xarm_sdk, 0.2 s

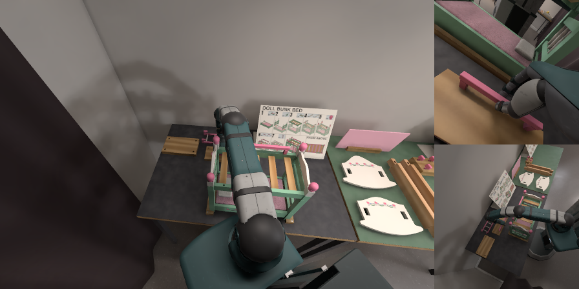R 536 -193 65, -10 -15 -98, -84 54 0, 7, tips 15 35 124, 21 57 125, 4 57 126. Base. Camera 9 138 895, 57 -29 -77, -45 -89 0
arm.set_servo_cartesian([536.0, -192.8, 65.3, 179.9, -10.2, -122.5])
arm.set_gripper_position(63)
arm.move_thumb(15.2, 34.7, 124.4)
arm.move_index(20.7, 56.6, 125.5)
arm.move_middle(4.2, 56.9, 126.0)
base.move(0.0, 0.0, 0.0)

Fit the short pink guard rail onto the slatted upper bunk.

arm.set_servo_cartesian([535.6, -193.7, 69.2, 180.0, -10.1, -122.6])
arm.set_gripper_position(0)
arm.move_thumb(16.2, 49.7, 119.4)
arm.move_index(20.1, 48.7, 121.8)
arm.move_middle(3.9, 49.8, 122.9)
base.move(0.1, 0.0, 0.0)
